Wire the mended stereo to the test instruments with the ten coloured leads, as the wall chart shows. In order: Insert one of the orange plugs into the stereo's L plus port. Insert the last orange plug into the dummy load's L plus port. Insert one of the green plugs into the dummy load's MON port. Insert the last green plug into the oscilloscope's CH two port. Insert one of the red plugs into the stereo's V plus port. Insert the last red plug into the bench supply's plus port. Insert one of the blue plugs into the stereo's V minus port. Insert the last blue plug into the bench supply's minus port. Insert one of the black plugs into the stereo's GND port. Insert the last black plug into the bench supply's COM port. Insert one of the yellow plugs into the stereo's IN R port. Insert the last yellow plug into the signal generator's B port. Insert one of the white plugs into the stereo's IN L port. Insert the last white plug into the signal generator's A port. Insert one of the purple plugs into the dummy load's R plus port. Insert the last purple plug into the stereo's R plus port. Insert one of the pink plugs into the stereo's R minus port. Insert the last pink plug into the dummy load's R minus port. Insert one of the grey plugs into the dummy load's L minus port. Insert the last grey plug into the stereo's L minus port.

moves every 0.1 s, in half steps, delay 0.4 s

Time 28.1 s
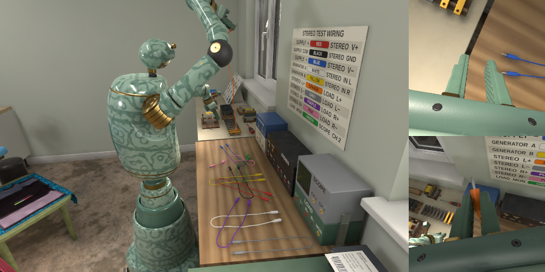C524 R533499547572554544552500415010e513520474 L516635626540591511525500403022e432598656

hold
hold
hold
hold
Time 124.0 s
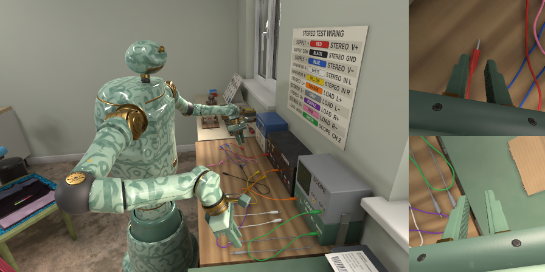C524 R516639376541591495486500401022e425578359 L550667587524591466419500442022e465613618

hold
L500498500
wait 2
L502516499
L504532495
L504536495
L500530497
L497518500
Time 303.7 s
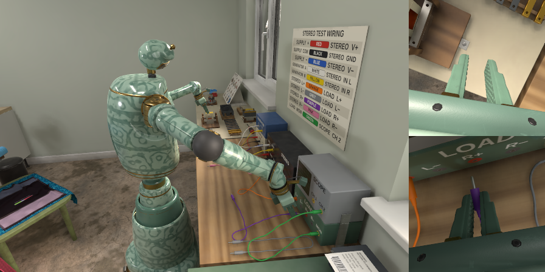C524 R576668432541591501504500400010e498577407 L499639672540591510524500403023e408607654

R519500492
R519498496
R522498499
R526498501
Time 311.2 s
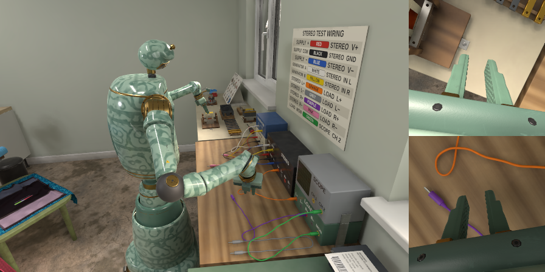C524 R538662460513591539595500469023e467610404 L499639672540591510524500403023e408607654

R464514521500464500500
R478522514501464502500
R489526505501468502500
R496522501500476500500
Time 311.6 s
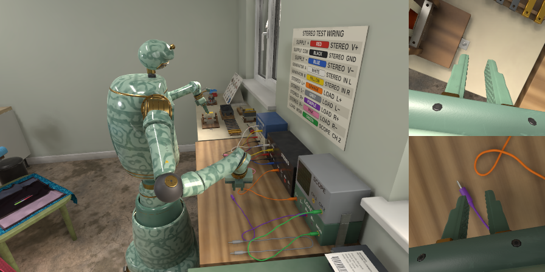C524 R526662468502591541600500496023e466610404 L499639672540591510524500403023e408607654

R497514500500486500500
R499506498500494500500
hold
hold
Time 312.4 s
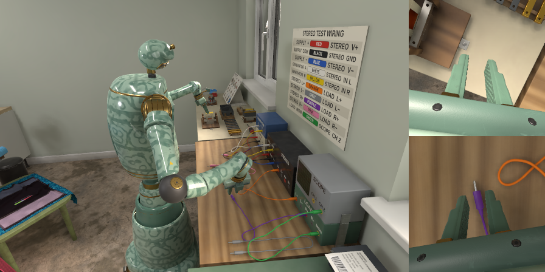C524 R522668470489591540597500526023e468613407 L499639672540591510524500403023e408607654

R498518501
hold
hold
hold
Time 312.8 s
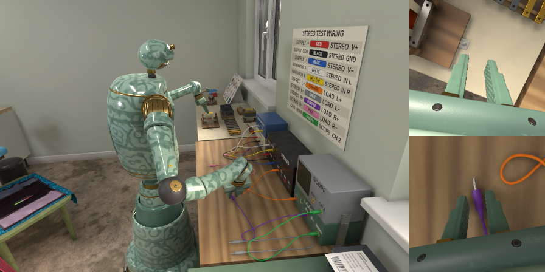C524 R522674470489591540596500527023e467616409 L499639672540591510524500403023e408607654

R499498498500500500477
hold
hold
R500500500
hold
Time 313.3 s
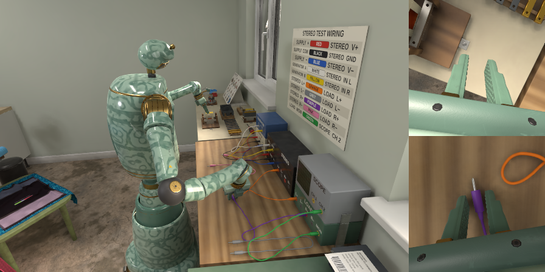C524 R521675470489591540596500527023e466618410 L499639672540591510524500403023e408607654

hold
R502480499499506498500
R505458497499516498500
R508442497500526500500
R514438500501532502500
R525456507501536502500e507486493
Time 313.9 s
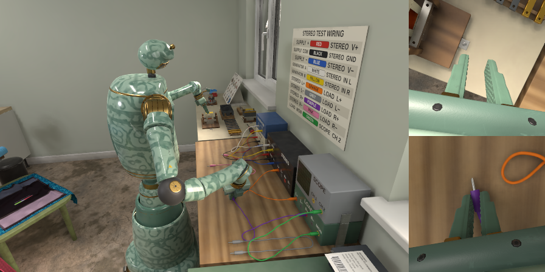C524 R521675470489591540596500526010e466617409 L499639672540591510524500403023e408607654

R535480514501536502500e511510509
R541494520500536500500e514520517
R544498520499538498500e517522520
R544500520499538498500
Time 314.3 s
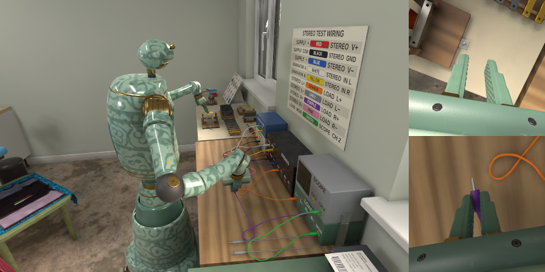C524 R524663469498591540600500506010e467610405 L499639672540591510524500403023e408607654

R544500520500538500500
R544500520502536499500
R543500519502536499500
R541500520500538500500
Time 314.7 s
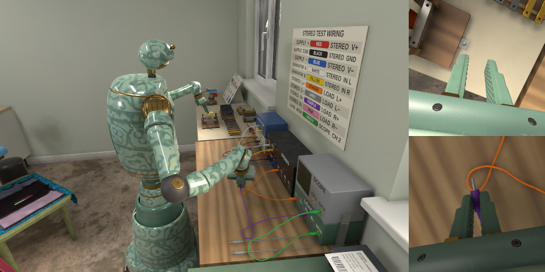C524 R534662474510591539597500475010e471615409 L499639672540591510524500403023e408607654

R542500521499538498500e521526536
R543500519499536498500e520528538
R543498519500536500500
R543498519500538500500
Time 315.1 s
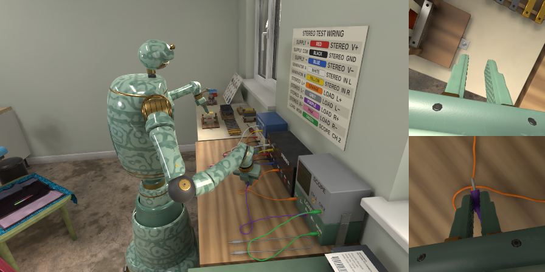C524 R543662478519591536588501452010e474618413 L499639672540591510524500403023e408607654

R542500517500538500500
R540500518499538498500
R540500518499538498500
R541500520500536500500
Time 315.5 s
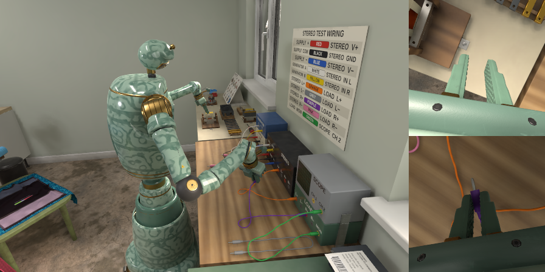C524 R552662482528591529571501430010e479623420 L499639672540591510524500403023e408607654

R540500518500536500500
R538504515499536498500
R537510510499538498500
R533518506500536500500
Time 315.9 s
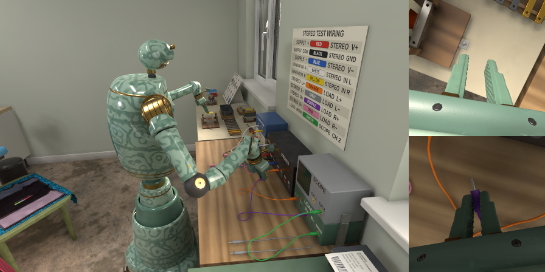C524 R561662486536591520548500412010e485627429 L499639672540591510524500403023e408607654

R528522502502534499500
R520522500500526497500
R514514500499518498500
R506506498
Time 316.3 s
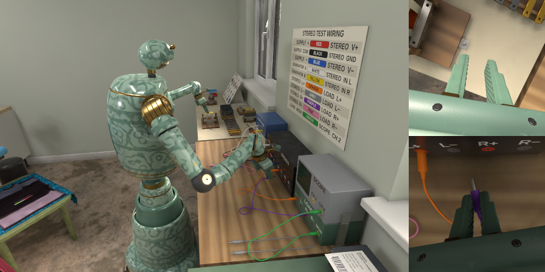C524 R570664489540591509522500403010e491630440 L499639672540591510524500403023e408607654

R502502499500502500500
hold
hold
R506496488500502500500
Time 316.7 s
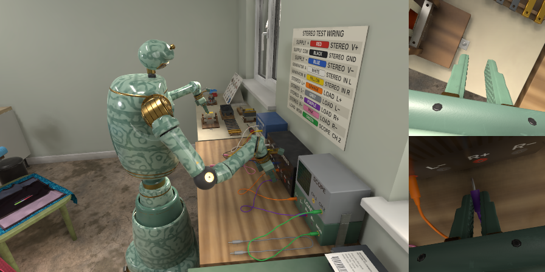C524 R574668489541591502505500400010e493631446 L499639672540591510524500403023e408607654

R515496477
R519496482
R518498494
R523498501500500497500
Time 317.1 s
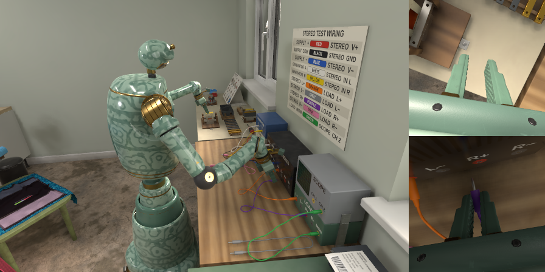C524 R575668488541591502504500400010e493631446 L499639672540591510524500403023e408607654

R526498501
R530498501
R533498501
R523498501
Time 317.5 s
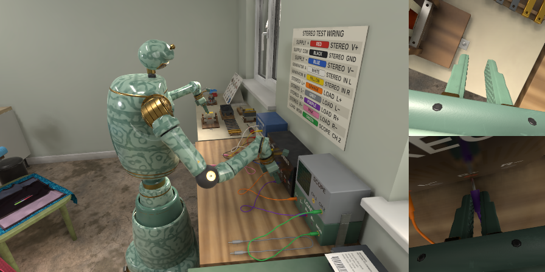C524 R578668486541591502504500400010e495630446 L499639672540591510524500403023e408607654

hold
hold
R504498499
R494500499
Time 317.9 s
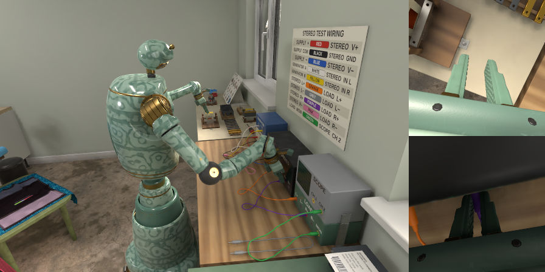C524 R582668486540592502504500400010e498628449 L498638672540591510524500403023e408607654

R493498500500502497500
hold
hold
R497498500500500500500
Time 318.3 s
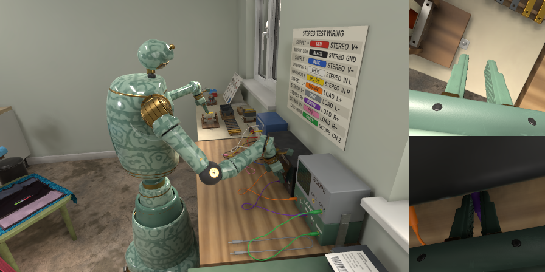C524 R582668486541591502504500400010e498628449 L499639672540591510524500403023e408607654

hold
R497498500
hold
R499498498
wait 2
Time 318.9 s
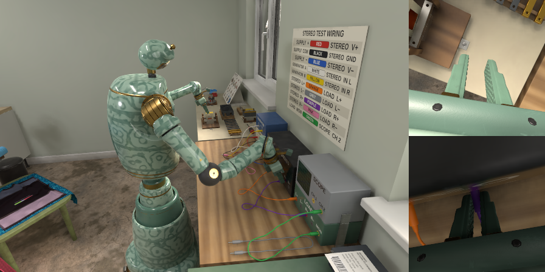C524 R582668486542591501503500400010e497628448 L499639672540591510524500403023e408607654

hold
R497498500500500500512
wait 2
R500500500
hold
R494492499500494500500
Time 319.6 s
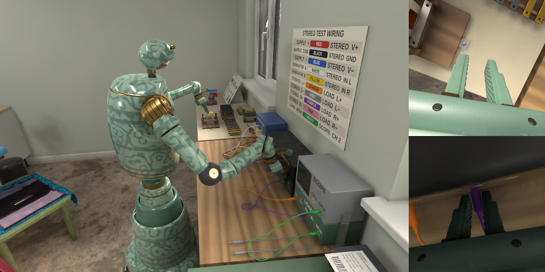C524 R582668486542591502503500400023e498628448 L499639672540591510524500403023e408607654

R486482500500486500500
R477474502500478500500
R471470508500468500500
R467476516500464500500
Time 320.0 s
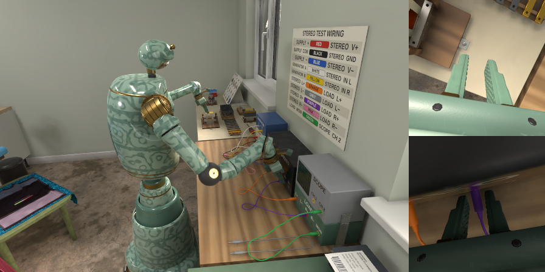C524 R582668486542591502504500400022e497628448 L499639672540591510524500403023e408607654

R466486524501462502500
R464496528501460502500
R463500531500460500500
R463500531500462500500
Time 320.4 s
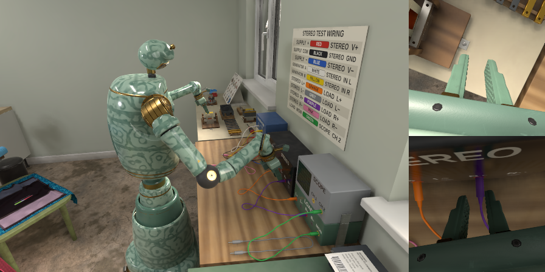C524 R576662488541591511526500403022e495628442 L499639672540591510524500403023e408607654

R463498531501462502500
R462498530501460502500
R464500528500460500500
R464500528500462500500
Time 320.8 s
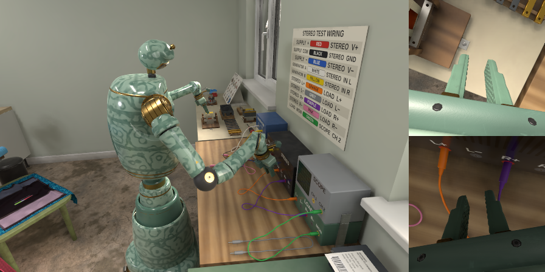C524 R569661493536591521550499413022e493628439 L499639672540591510524500403023e408607654

R462500530501462502500
R462498530501462502500
R462498530500462500500
R462498530500460500500
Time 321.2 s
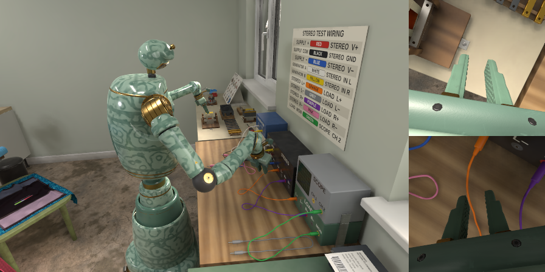C524 R562661500529591530573500432022e492627437 L499639672540591510524500403023e408607654

R462500530500460500500
R463500527500462500500e503504510
R461500528501462502500
R461498528501462502500
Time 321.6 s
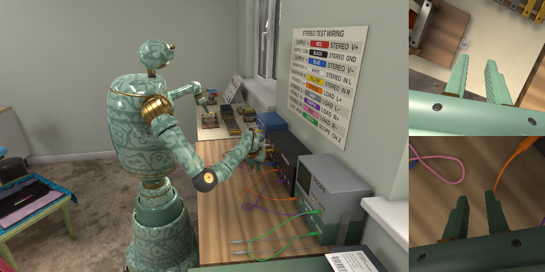C524 R552661507517591538591500459022e493627436 L499639672540591510524500403023e408607654

R461498528500460500500
R461498528500460500500
R463500527500462500500
R463500527501462502500
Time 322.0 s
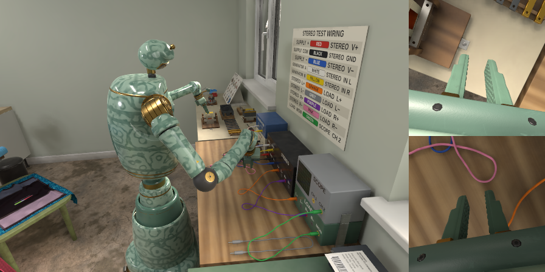C524 R544661513505591541599500487022e493627438 L499639672540591510524500403023e408607654

R461498525501462502500
R461498525500462500500e509504523
R461500525500460500500
R461500525500460500500
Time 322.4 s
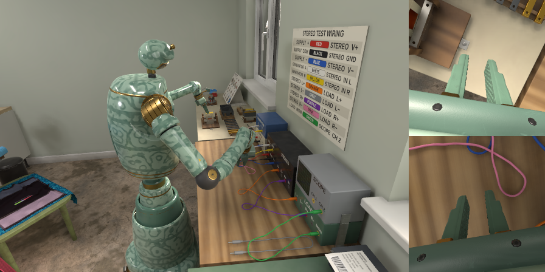C524 R537661518495591541599500513022e495627440 L499639672540591510524500403023e408607654

R461500525500462500500
R461498525500462500500
R463498524500462500500
R463498524500462500500
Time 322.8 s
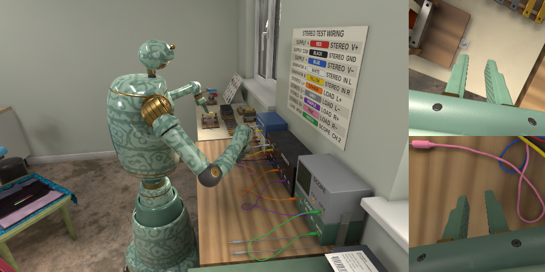C524 R529661524483591537591500542022e497627445 L499639672540591510524500403023e408607654

R463498524501462502500
R463500524498460501500e508500536
R463500524500460500500
R463500524500462500500
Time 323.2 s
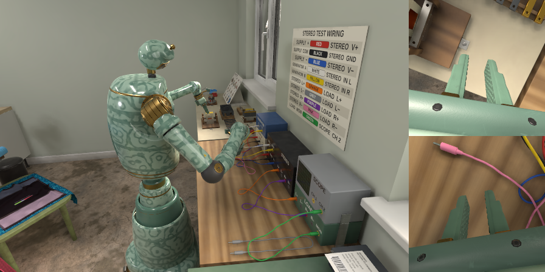C524 R520661530472591530573500569022e501627451 L499639672540591510524500403023e408607654

R464498521500462500500
R465498523500462500500
R465500523500462500500
R466502522500462500500
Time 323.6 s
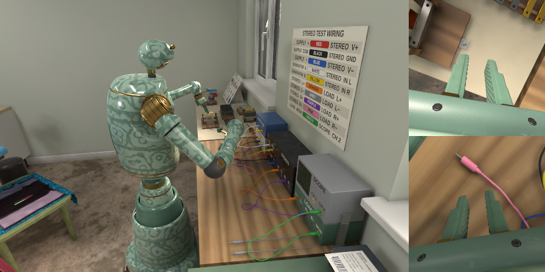C524 R513661535465591521553500585022e502627457 L499639672540591510524500403023e408607654

R471506518500460500500
R478514511501462502500e496506535
R488524504501464502500e489510530
R494526499500468500500e489508523
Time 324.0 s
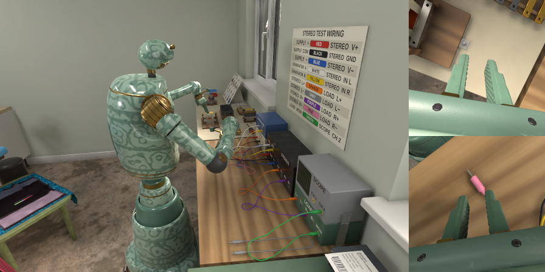C524 R504661541461591509522500597022e505625467 L499639672540591510524500403023e408607654

R498520497500476500500
R499512498500488500500
hold
hold
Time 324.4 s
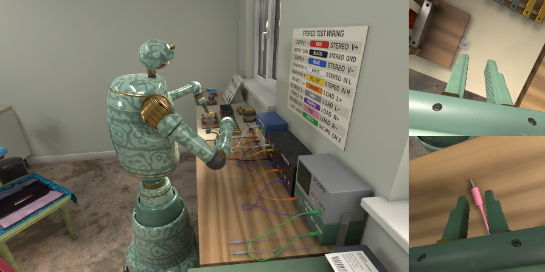C524 R501665542459591499498500600022e505626473 L499639672540591510524500403023e408607654

R499502498502500499500
R496516498502498499500
R493530497500496500500
R496536498
